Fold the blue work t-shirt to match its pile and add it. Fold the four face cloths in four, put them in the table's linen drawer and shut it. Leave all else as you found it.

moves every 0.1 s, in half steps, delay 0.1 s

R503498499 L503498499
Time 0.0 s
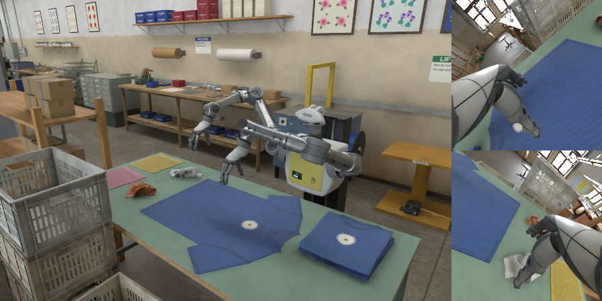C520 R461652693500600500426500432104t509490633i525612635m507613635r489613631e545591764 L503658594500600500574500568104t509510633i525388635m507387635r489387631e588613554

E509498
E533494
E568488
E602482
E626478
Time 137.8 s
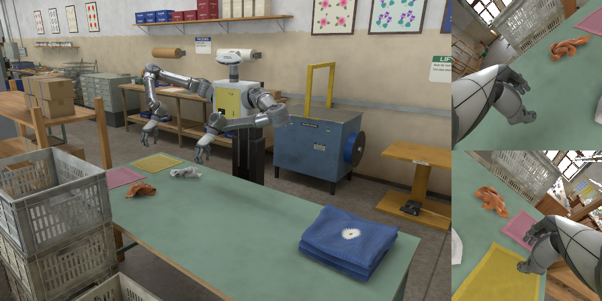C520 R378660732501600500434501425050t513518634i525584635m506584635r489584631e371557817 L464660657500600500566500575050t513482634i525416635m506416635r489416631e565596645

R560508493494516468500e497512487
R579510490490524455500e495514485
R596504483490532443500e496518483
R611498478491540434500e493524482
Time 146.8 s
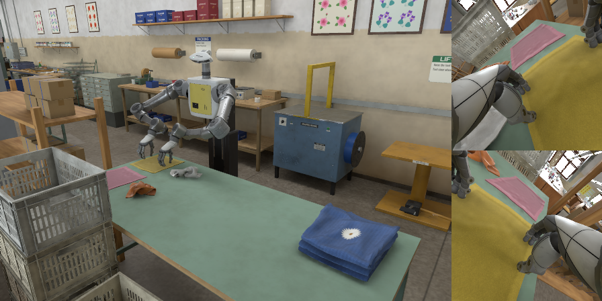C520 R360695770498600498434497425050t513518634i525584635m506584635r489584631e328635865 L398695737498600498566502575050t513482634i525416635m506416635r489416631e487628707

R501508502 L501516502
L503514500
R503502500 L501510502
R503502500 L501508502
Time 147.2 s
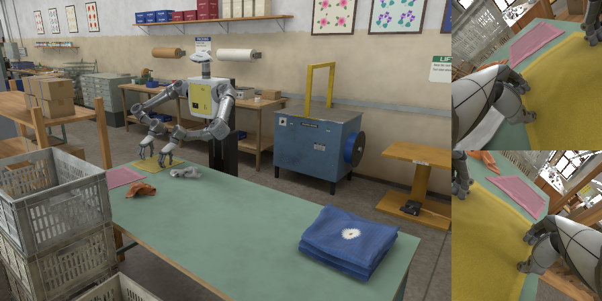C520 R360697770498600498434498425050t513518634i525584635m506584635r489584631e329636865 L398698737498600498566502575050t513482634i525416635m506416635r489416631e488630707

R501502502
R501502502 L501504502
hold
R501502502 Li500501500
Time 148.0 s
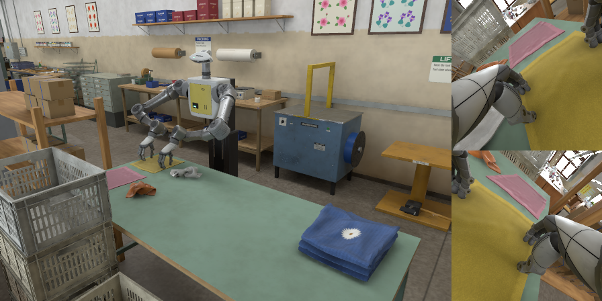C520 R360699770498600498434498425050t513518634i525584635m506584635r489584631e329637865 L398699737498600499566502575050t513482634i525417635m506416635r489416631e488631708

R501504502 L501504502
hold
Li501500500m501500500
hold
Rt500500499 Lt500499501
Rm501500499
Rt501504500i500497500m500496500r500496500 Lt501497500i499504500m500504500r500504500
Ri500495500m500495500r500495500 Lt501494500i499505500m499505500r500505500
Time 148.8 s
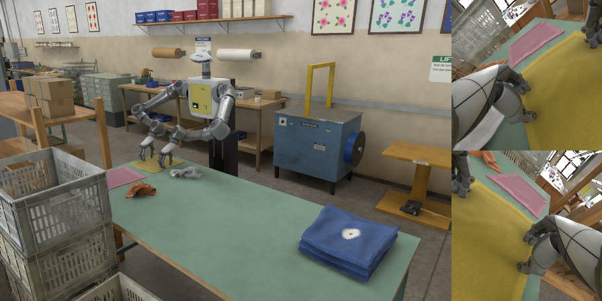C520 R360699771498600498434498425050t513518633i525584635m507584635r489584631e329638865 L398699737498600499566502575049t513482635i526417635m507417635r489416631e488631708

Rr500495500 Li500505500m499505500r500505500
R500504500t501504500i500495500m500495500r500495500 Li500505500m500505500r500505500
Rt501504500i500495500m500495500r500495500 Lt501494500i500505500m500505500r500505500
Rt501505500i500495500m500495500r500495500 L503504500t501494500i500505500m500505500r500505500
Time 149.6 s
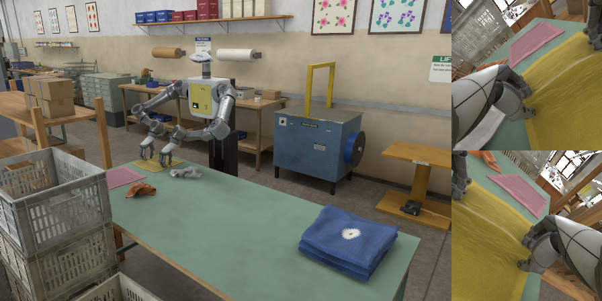C520 R360699770498600498434498424033t514522634i525572635m506571635r489571632e329638865 L398698737498600499566502575029t514474635i525429636m507429635r489429631e488631708

Rt501506500i500495500m500495500r500494500 Lt501493500i500506500m500505500r500505500
R500504500t501506500i500495500m500495500r500494500 L501502502t501495500i500506500m500505500r500505500
Rt501506500i500495500m500495500r500494500 Lt501495500i500506500m500505500r500505500
Rt501507500i500494500m500495500r500494500 L501504502t501493500i500506500m500505500r500505500
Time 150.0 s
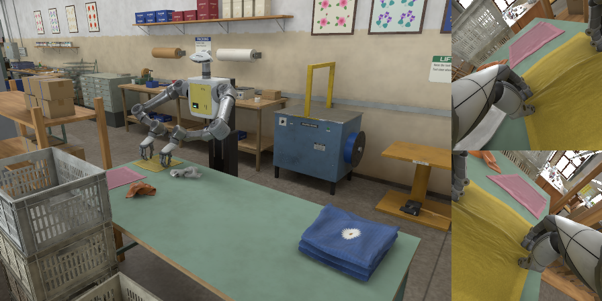C520 R360699770498600498434498424024t515526634i525567636m506566635r489564632e329638865 L398698737498600499566502575018t515469635i525435636m507434636r489435631e488631708

Rt501507500i500494500m500495500r500494500 Li500506500m500506500r500505500
R500502503t501507500i500494500m500495500r500494500 Lt501494500i500507500m500506500r500506500
Rt501507500i500494500m500495500r500494500 L501506502t501493499i500507499m500506499r499506500
R498504501t501507500i500493500m500495500r500495500 Lt501492499i500508498m500507499r499506500
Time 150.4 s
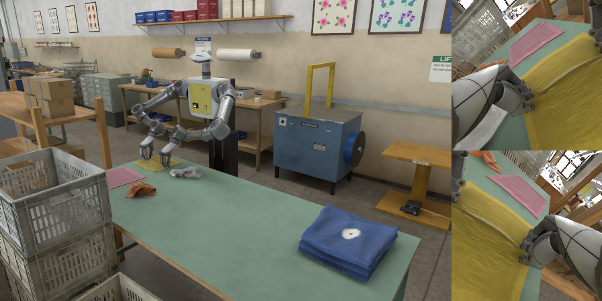C520 R360699771498600498434498424010t516533635i525559636m506559636r489556632e329638865 L398698737498600498566503575006t516464635i525442637m507441636r489442632e488631708

R500504500t501508500i500493499m500494500 Lt501496499i499505499m500507499r500505500
Rt501504499i500494498m500494499 L503504500t501494499m499502499
R501506502t502512497i499494498m500496498 Lt502482495i497510497m499505497
Rt503524492i496488495m499493496 Lt504470489i496515494m499508495
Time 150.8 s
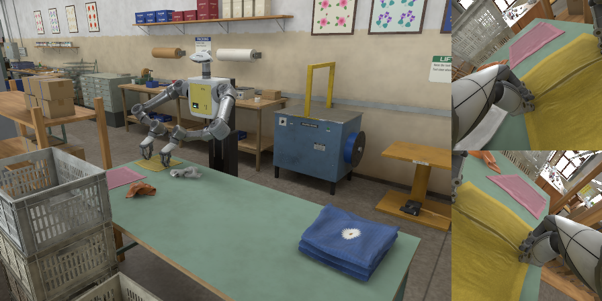C520 R360698770498600498434498425005t516534636i526554636m507556637r489552632e329638865 L398698737498600498566503575004t516464636i525445636m507443636r489448632e488631708

Rt504535486i495483492m499490494 Lt505462484i495520491m499511494
Rt505538484i495481491m499489494 Lt505464484
Rt505537484 Lt505464484
Rt505537484 Lt505464484
Rt505536484i496480491 Lt504465484m500510495
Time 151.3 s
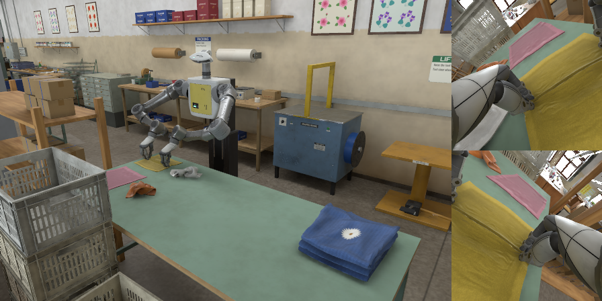C520 R360699771498600498435498424002t516536635i524554636m507556636r489552632e329638865 L398698737498600499566502575001t516462635i524446636m506444635r489448632e488631708

Rt505536484 Lt505465484
Rt505536484 Lt505465484
Rt505537484 Lt504465484
Rt505537484 Lt504465484
Rt505537484 Lt504465484
Rt505537484 Lt504465484
Rt505537484 L501506502t504465484
Rt505537484 Lt504465484
Rt505537484 L503504500t504465484
Rt505537484 Lt504465484
Rt505537484 Lt504465484
Rt505537484 Lt504465484
Rt505537484 Lt504465484
Rt505537484 Lt504465484
Rt505537484 Lt504465484
Rt505537484 Lt504465484
Rt505537484 Lt504465484
Rt505537484 Lt504465484
Rt505537484 Lt504465484
Rt505537484 Lt504465484
Rt505537484 Lt504465484
Rt505537484 Lt504465484
R498502501t505537484 L503502500t504465484
R498498501t505537484 L503498500t504465484
R498490501502500499500t505537484 L503490500500500497500t504465484
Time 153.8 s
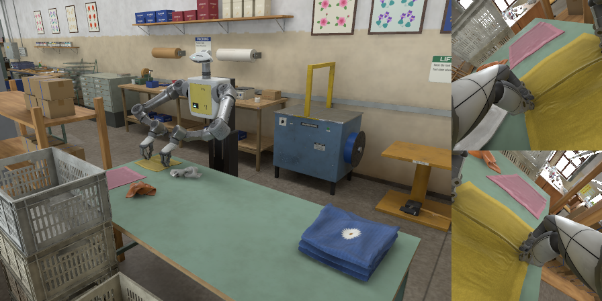C520 R360699770498600498434498425002t516536635i525553635m506556636r489552632e329638865 L398698737498600498566502575001t516462635i524446636m506444635r489448632e488631708

R498478501t505537484 L501480502t504465484
R498466501502502499500t505537484 L501468502500500497500t504465484
R500458503t505537484 L503460500502500499500t504465484
R498454501t505537484m499488494 L502454499t504465484
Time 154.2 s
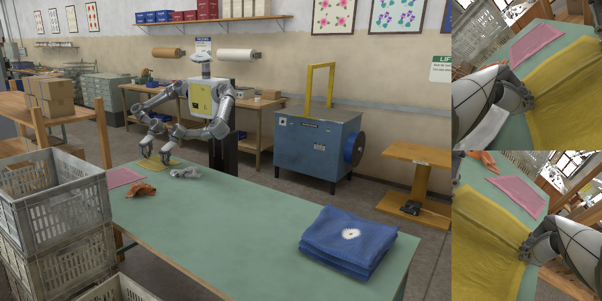C520 R359696770499600499434499425002t516536635i525553635m506556636r489552632e328636865 L398696737499600499566501575001t516462635i524446636m506444636r489448632e487629707

R497452500t505537484e488472492 L500454497498500501500t504465484e494470490
R497454497498498504500t505537484e488472492 L499454498497500503500t504465484
R497456497494500505500t505537484e490478495 L499454498493500504500t504465484
R497454497491500508500t505537484 L497454497491500505500t504465484
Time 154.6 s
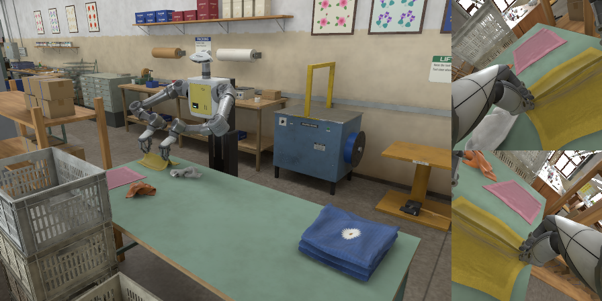C520 R359686770499600499434498425002t516536635i525553635m506556636r489552632e326631864 L397686737499600498566502575001t516462635i524446636m506444636r489448632e487623705

R497454497489500509500t505537484 L499454496489500509500t504465484
R496454495488500511500t505537484 L498454494488500511500t504465484
R496456495486500512500t505537484 L496456493486498512500t504465484i496520491
R495458494486500515500t505536484 L495458494485500513500t504465484
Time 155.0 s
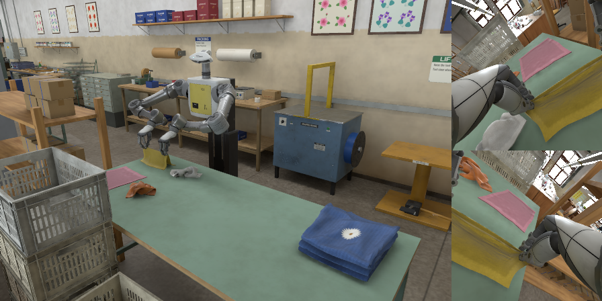C520 R358677769493599491434489426002t516537635i525553635m506556636r489552632e325628864 L396677735493599491566511575001t516461635i524445636m506444636r489448632e487620704

R496464495488500513500t505536484 L495464494485500513500t504465484e496490498
R497472497488500511500t505536484 L496474495488500511500t504465484
R499482498491500508500t505536484 L499482498492500507500t504465485
R500490500t505536484 L500490500495500504500t504465485
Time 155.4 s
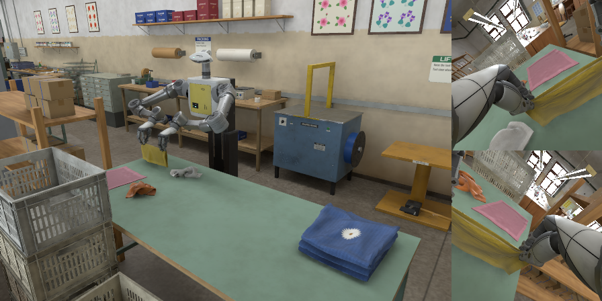C520 R356669767484597483436477427002t516537635i525553635m506556636r489552632e325628864 L395669733485597482564524573001t517461635i525445636m506443636r489448632e486619703

Rt505536484 Lt504465484
Rt505536484 Lt504465484m500511494
Rt505536484 Lt504465484
Rt505536484 Lt504465484
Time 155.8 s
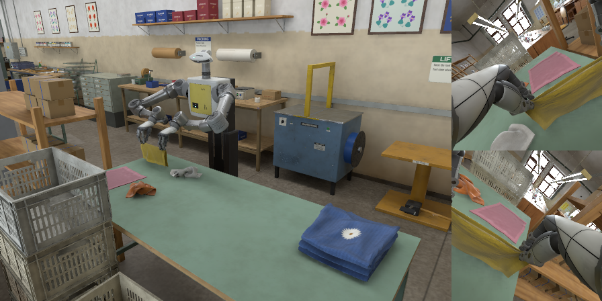C520 R356668767483597481436474428002t516537635i525553635m506556636r489552632e325628864 L394668733483597480563526573001t517461635i525445636m506443636r489448632e486619703

Rt505536484 Lt504465484
Rt505536484 Lt504465484
Rt505536484 Lt504465484
Rt505536484 Lt504465484
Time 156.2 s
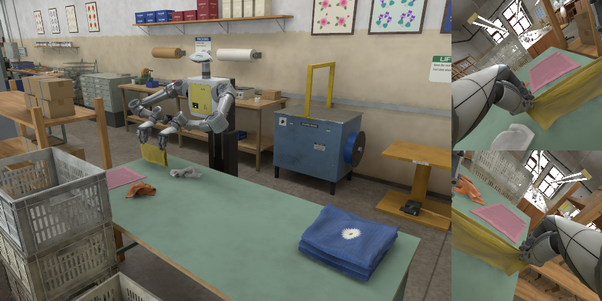C520 R356668767483597481436474428002t516537635i525553635m506556636r489552632e325628864 L394668733483597480563526573000t517461635i525445636m507443636r489448632e486619703

Rt505536484 Lt504465484
Rt505536484 Lt504465484
Rt505536484 Lt504465484
Rt505536484 Lt504465484
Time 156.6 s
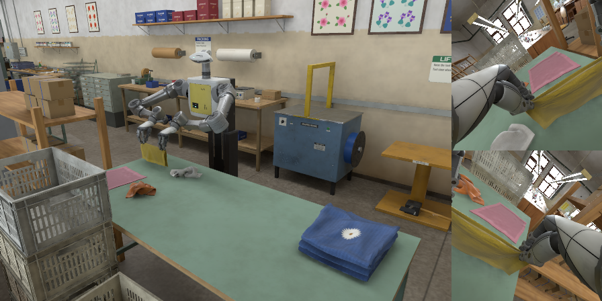C520 R356668767483597481436474428002t516537635i525553635m506556636r489552632e325628864 L394668733483597480563526573000t517461635i525445636m507443636r489448632e486619703

Rt505536484 Lt504465484
Rt505536484 Lt504465484
Rt505536484 Lt504465484
Rt505536484 Lt504465484
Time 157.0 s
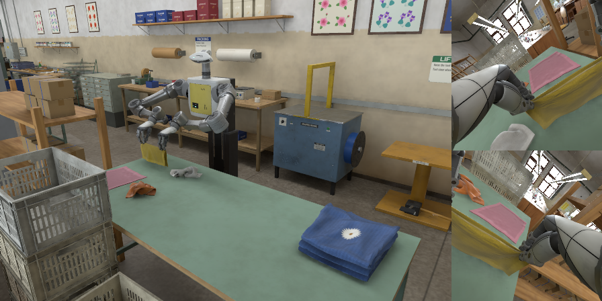C520 R356668767483597481436474428002t516537635i525553635m506556636r489552632e325628864 L394668733483597480563526573000t517461635i525445636m507443636r489448632e486619703

Rt505536484 Lt504465484
Rt505536484 Lt504465484
Rt505536484 Lt504465484
Rt505536484 Lt504465484
R501500502498500501500t505536484 Lt504465484
R501502502497500503500t505536484 L504502502498500501500t504465484
R503508503495498504500t505536484 L505508503495500504500t504465484
R505516506494498505500t505536484e504512507 L508516506493500504500t504465484
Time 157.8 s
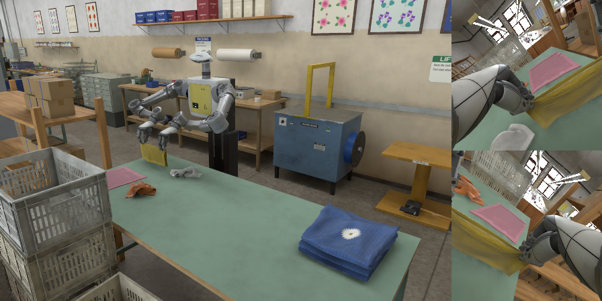C520 R356668767482596480436473428002t516537635i525553635m506556637r489552632e325628864 L394668733483596480563527573000t517461635i525445636m507443636r489448632e486619703

R509524511491500508500t505536484e506520510 L511522509490500506500t504465484
R512528514489500509500t505536484 L512528514489500509500t504465484
R515528517488500511500t505536484 L515528517488502511500t504465484
R518526521488498511500t505536485 L520526520489502509500t504465484
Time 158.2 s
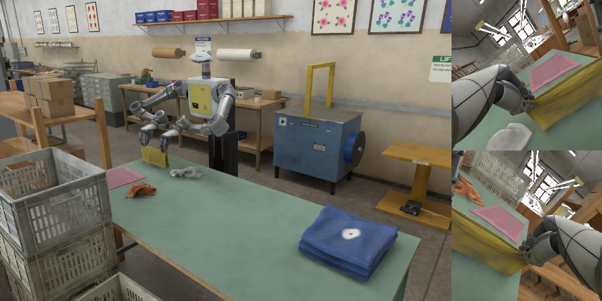C520 R357673768477594474438465430002t516537635i525554636m505556637r489552632e327632866 L396673735477594473562535571000t517461635i525445636m507443636r489448632e486624705

R524524524488500511500t505536485 L524522524489500509500t504465484e501528513
R525522529489500509500t505536485 L526520530489500509500t504466484
R528518532489500509500t505536484 L528518532489500509500t504466484
R530516535491500508500t505536484e514526519 L529518533491500508500t504466484
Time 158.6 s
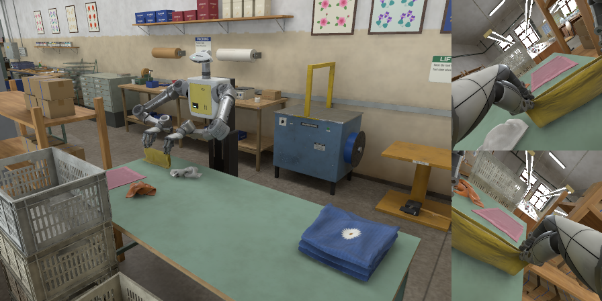C520 R361678773470589466441455433001t516538635i525554636m505557637r489552632e330640870 L400678740471590466559544567000t517460635i525445636m507443636r489448632e487631708

R530516535492500507500t505535484e513522515 L532516533492500507500t504466485
R529518533t504535484 L531518532495500504500t504466485
R526520530498500501500t504535484 L528518532t504466485
R525520529t504535484 L526520530t504466485e501522513
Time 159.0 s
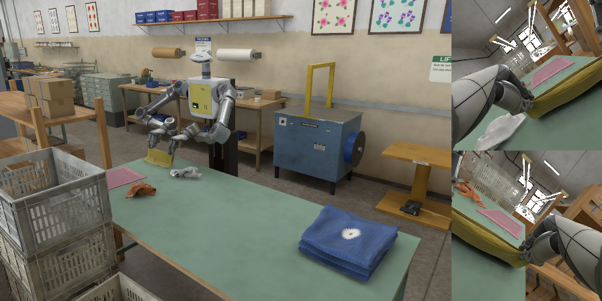C520 R367682780467587462443450435001t516538635i525554636m505557637r489552632e334645874 L406681746467587463557550565000t517460635i525445636m507443636r489448632e488638711

R525520529t504535484 L525520529t504466485e506526516
R525522529t504535484 L525522526t504466485e523540523
R525522529t504535484 L527524527t504466485e534550529
R525524529t504535484 L527524527t504466485e536552532
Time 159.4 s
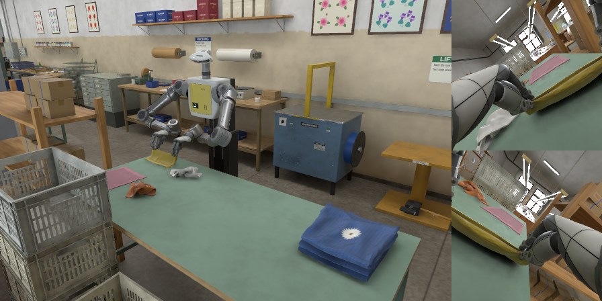C520 R372686785467587462443450435001t516538635i525554636m505557637r489552632e337649877 L411686752468587463557550565000t517460635i525445636m507443636r489448632e490645715

R524524527t504535484 L524524527t504466485e538550534
R524526527t504535484 L522524526t504466485e540548537
R521522524t504535484 L524524524t504466485e542544535
R520524523t504535484 L523524523t504466485e542540535
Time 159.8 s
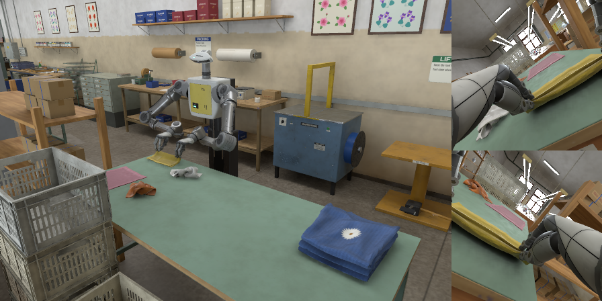C520 R377691791467586462443450435001t516538635i525554636m505557637r489552632e340653880 L415691757468587463557549565000t517460635i525445636m507443636r489448632e498656722

R517520520t504535484 L520520520t504466485e538534534
R515516517t504535484 L516516515t504466485e531526526
R511512512t504535484 L511512512t504466485e524518521
R507508508t504535484 L507508508t504466485e520514517
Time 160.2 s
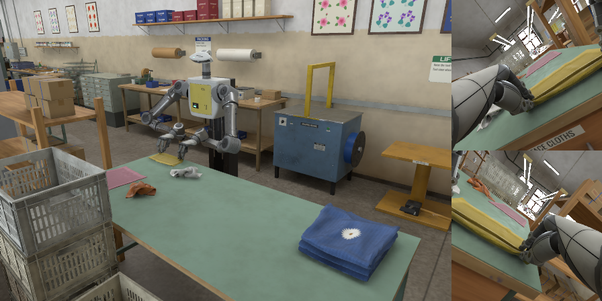C520 R380696794467587462443450435001t516538635i525554636m505557637r489552632e342656883 L419695761468587463557549565000t517460635i525445636m507443636r489448632e505663729

R504504505t504535484 L505504503t504466485e515510511
Rt504535484 L504502502t504466485e507506505
Rt504535484 Lt504466485
Rt504535484 Lt504466485
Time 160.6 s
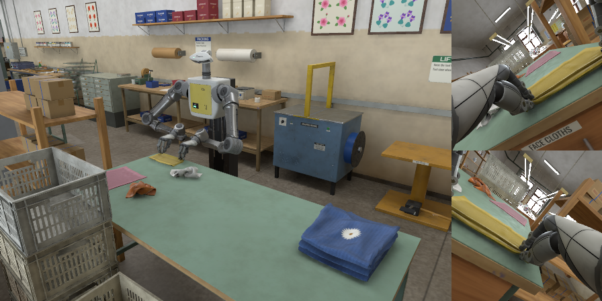C520 R381697795467587462443450435001t516538635i525554636m505557637r489552632e343657883 L420696762468587463557550565000t517460635i525445636m507443636r489448632e508665732

Rt504535484 Lt504466485
R501498502t504531487i495484493m500490495r500502500 Lt503470487i496517493m499509495r500498500
R503496503t501512495i499500499m501504498r500511501 L503498503t500489495i499501499m499496498r500489501e509506508
R507494505t498489499i498520501m501522501r500522501 L502496506498500501500t497512500i500483501m499486500r500477502e513510515
R510492505t497480500i497525501m501523499r500525500 L504494507t497520500i501475500m499481500r500475501e516514518
R511492506t496477500i498521499m500518499 L505492509t496522499i500475497m500485499r500486499e515512517
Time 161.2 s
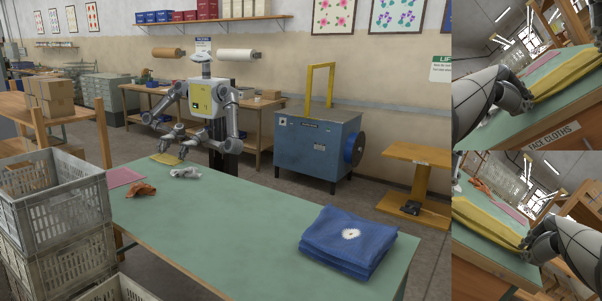C520 R381696795467587462443450435007t517539634i527560636m506564636r489563633e343657883 L420696762468587462557550565006t517461634i525441637m506437635r489437633e510666733

R511492509t498489500i498512499r500509499 L506492510t498511499i500487498m500489499r500492498e516514518
R511490509t500498500i499504499m500502500 L506492510r500496499e516512518
R509490511502500499500 L508492509502500499500t500499500i500501500e516512518
R509490511m500499500 L509492511e516512518
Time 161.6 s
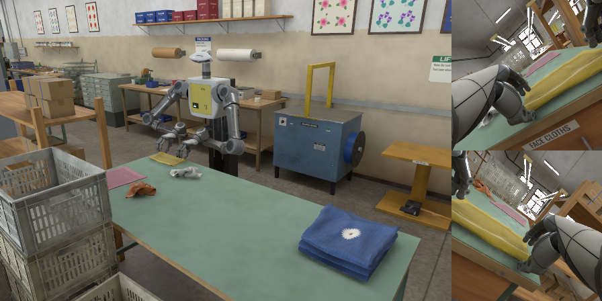C520 R383695797467587462443450435046t513519634i525581636m506582635r489581632e344658884 L421695764467587462557550565046t513481634i525418635m506419635r489420632e513669737

R509492511503500497500 L509492511503500497500i500501500e516512518
R509492508 L508492509e516512518
R507494505503500497500 L507494508502500499500e516510518
R503494503 L504492505502500499500e512508514
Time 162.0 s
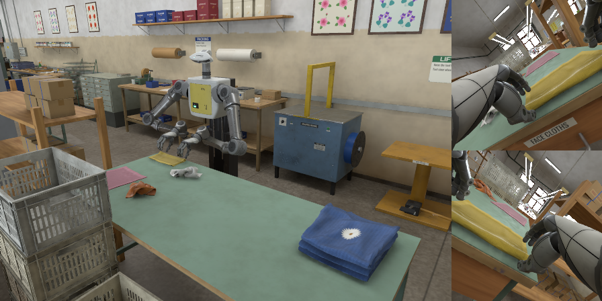C520 R385693799469588464442452434045t514520634i525581635m506581636r489581632e344658884 L422693765469588464558548566045t514480634i525419635m506419635r489419632e516672741

R501488502504500499500 L504486502503500497500e504504505
R501476502506500498500 L501476502505500496500e500506506
R502460499508500493500e504504507 L500462500506500495500e499512517
R495448494511500491500e512510514 L493450492511500491500e494520529
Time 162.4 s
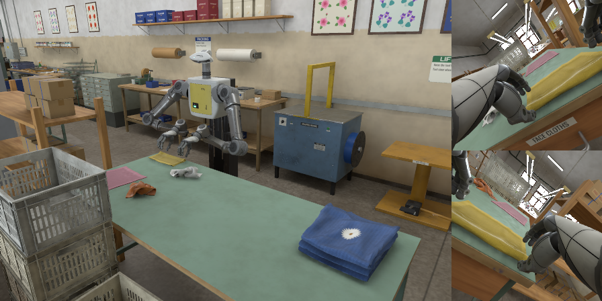C520 R385691799470589466442455433045t514520634i525581635m506581636r489581632e344658884 L423691766470589466559545567045t514480634i525419635m506419635r489419632e517673743

R487442482515500487500e527528516 L485440483515500487500e479526537
R479444467515500487500e583572531 L475442471517500485500e465526539
R469454461514500488500e626598528 L467454462515500487500e455522531
R459464462512500489500e602578495 L465464457512500489500e447508509
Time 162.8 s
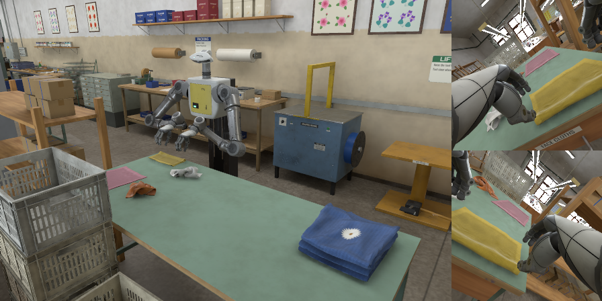C520 R383680795479594475438467429045t514520634i525581635m506581636r489581632e351664887 L420680763478594475563533571045t514480634i525419635m506419635r489419632e513678750

R456468456511500491500e536530453 L461468452511498491500e441494485
R451474444511500491500e485498428 L451474444512498489500e437484470
R446478436512502492500e465482424 L446478438512500489500e440478465
R446482436511502491500e465478427 L446482436511500491500e446476465
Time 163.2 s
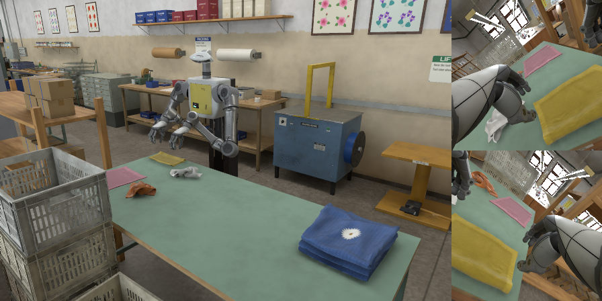C520 R374674786487598484436479426045t514520634i525581635m506581636r489581632e362673881 L412674753486598484564521574045t514480634i525419635m506419635r489419632e502677749

R449484436511500491500e466474431 L449484436511500491500e450472464
R450486434511500491500e469472434 L448486434511500491500e451470466
R448488431509500492500e464464438 L446488433509500492500e454468466
R446490430508500493500e460458442 L445490428508498493500e457468466
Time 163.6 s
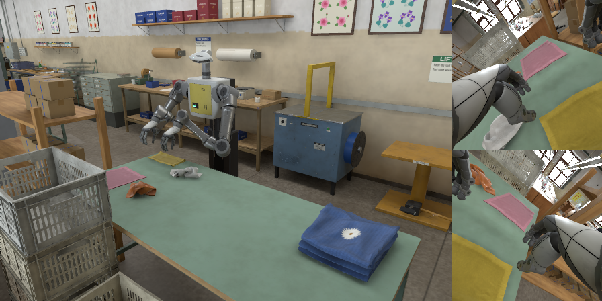C520 R363671773494600493435491425045t514520634i525581635m506581636r489581632e355668866 L401671740494600493566509574045t514480634i525419635m506419635r489419632e491672742

R444492430506500495500e467460444 L447492427506498495500
R446492430505500496500e477466446 L448494429505500496500
R452494436503500497500 L453494435503500497500
R461494446 L461496446
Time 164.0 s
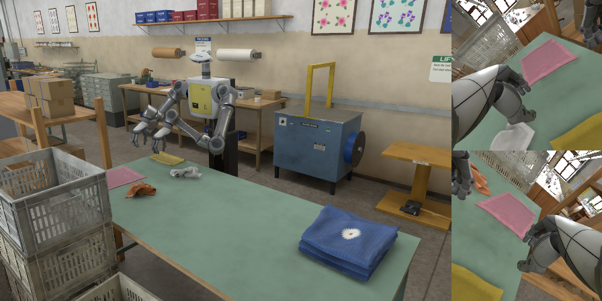C520 R353670761499600499435498424045t514520634i525581635m506581636r489581632e349661854 L391670728499600498566502575045t514480634i525419635m506419635r489419632e482665736

R470496460 L472496458
R480498475498502501500 L481498472
R490498485 L488498484
R498500494500500500500
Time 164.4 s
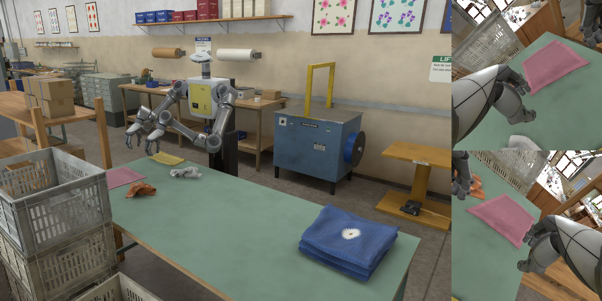C520 R345669750500600500434500425045t514520634i525581635m506581636r489581632e347657848 L383670717500600500566500575045t514480634i525419635m506419635r489419632e477661732

hold
R501498502
L503498500
R500498500t500498500i500502500m500502500r500503500 L502498499t500502500i500497500m500498500r500497500
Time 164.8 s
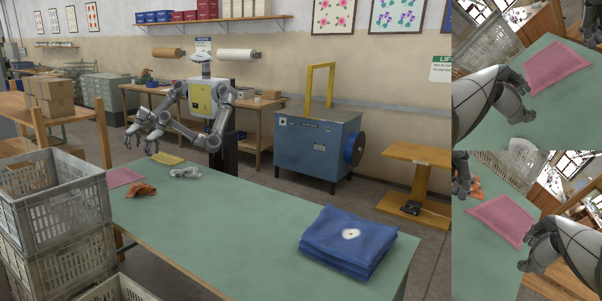C520 R344670749500600500434500425045t514520634i525581635m506581636r489581632e347656847 L382670716500600499566501575045t514480634i525419635m506419635r489419632e477661732

R496498495i500503500 L495498494
R488498489498502501500m500502500 L488498486
R479500479i500501500 L479500476500502500500
R468502467498502501500 L468502464
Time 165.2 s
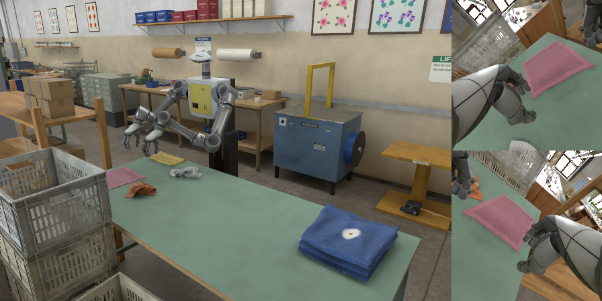C520 R343670747500600500434499425049t513518634i525584635m506583636r489584632e347656846 L380670714500600499566501575049t513481634i525416635m506417635r489416632e476660732

R459504456498502501500 L455506452500502503500
R452510452497504503500 L448510444498502504500
R449512449497504503500 L448512444497504503500
R451516450497504503500e497476466 L450514443e467466487
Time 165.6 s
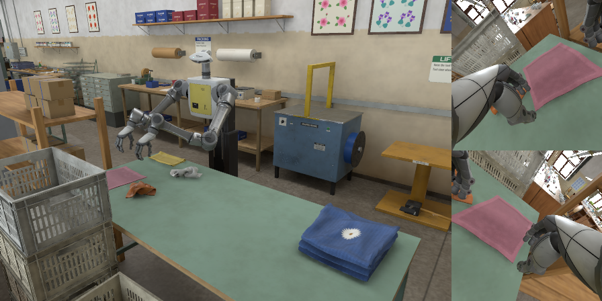C520 R335671739499600499433499426049t513518634i525584635m506584636r489584632e346653841 L372671705499600500567501574049t513482634i525416635m506417635r489416632e471656730

R452516452 L451518444497502503500
R455520452497504503500 L452520446498502504500
R456522450 L454522447500504503500
R455526449498504501500 L452526446498504501500
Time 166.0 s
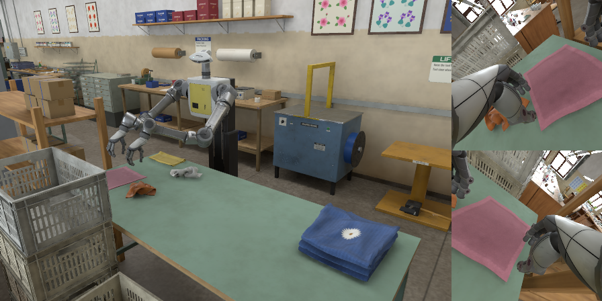C520 R324676727498600499431498428049t513518634i525584635m506584636r489584632e346648834 L360676692499600499569502572049t513482634i525416635m506417635r489416632e464649728

R452532449 L450534443
R456540450498504501500 L452540446497502503500
R462546456 L458546455
R474550470 L471550467498502501500
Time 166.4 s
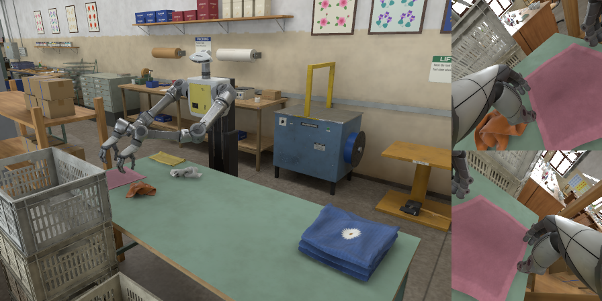C520 R314683717498600499429498430049t513518634i525584635m506584636r489584632e349644824 L350684681499600499571502571049t513482634i525416635m506417635r489416632e453642729

R487548485 L485548483
R496540495 L496540495
R503528500 L503528500
R503516503 L503516503
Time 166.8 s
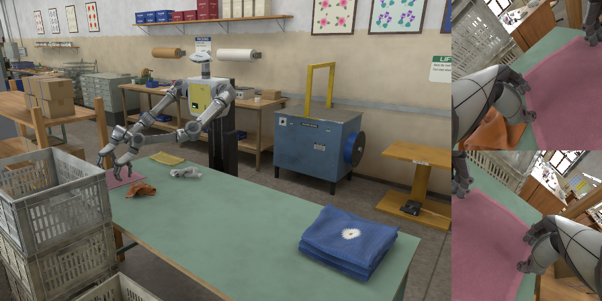C520 R311693713498600499429498430049t513518634i525584635m506584636r489584632e353643818 L346693677499600499571502570049t513482634i525416635m506417635r489416632e446639732

R501506502
L503500503
hold
hold
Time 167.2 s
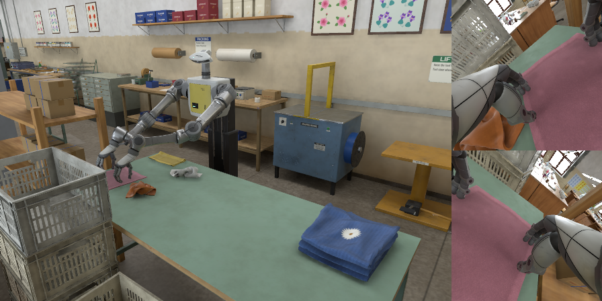C520 R311695713498600498429497430049t513518634i525584635m506584636r489584632e354644818 L346695677499600498571502570049t513482634i525416635m506417635r489416632e446640733

R503498503
hold
L504496505
R503498503
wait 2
